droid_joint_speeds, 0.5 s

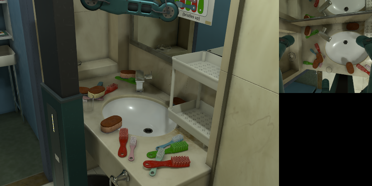R joints 43 77 137 102 -110 -153, 370 -42 677, 38 26 -89, -54 -72 -44, 134, tips 0 -76 153, 65 37 153, -65 38 153. Torso joints 823. Base. Camera -634 -1218 855, 57 70 -43, 78 -62 3

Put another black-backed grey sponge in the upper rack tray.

[-0.11, -0.82, -0.19, -0.68, -0.04, -0.11, 0.24, 0.000, 0.010, 0.001, -0.014, -0.009, 0.001, 0.016, -0.008, 0.000, 0.000, 0.000, 0.000, 0.000]
